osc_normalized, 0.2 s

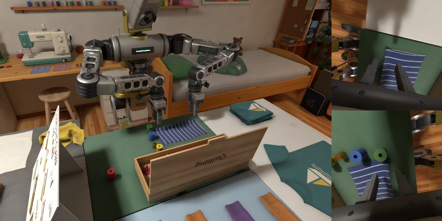R 335 -6 65, 7 1 -100, -100 -1 -7, 38. L 334 196 65, 7 0 -100, 100 0 7, 38. Base. Camera 1121 -311 648, -77 34 -53, 39 92 3

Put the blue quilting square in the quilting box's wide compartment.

[-0.020, -0.005, -0.006, -0.004, -0.002, 0.000, 0.32, -0.020, -0.001, -0.002, 0.000, 0.000, 0.000, 0.30, 0.000, 0.000, 0.000]
